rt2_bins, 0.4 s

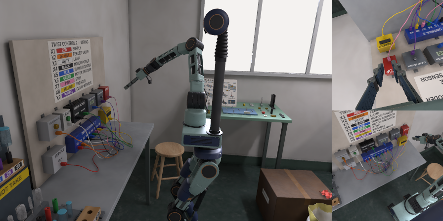R 549 -365 343, 77 -1 -64, 1 100 0, 27. Base. Camera 44 1430 744, 11 -95 -30, -99 -12 2

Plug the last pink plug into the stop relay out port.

0 109 128 135 128 128 128 205 128 128 128
